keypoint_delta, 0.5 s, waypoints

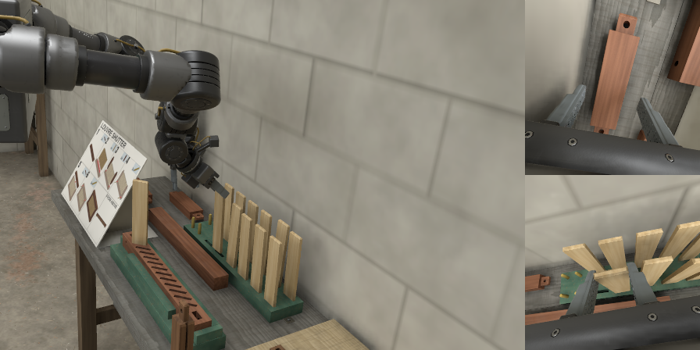R -64 555 1318, 59 69 42, 58 0 -82, 41. L -199 703 1684, 9 98 -15, -84 -1 -54, 72. Base. Camera 790, 4 35 93, 100 -10 0

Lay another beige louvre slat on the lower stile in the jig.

R436462406413503525434503586 L500499499499501501499501501 B500500500
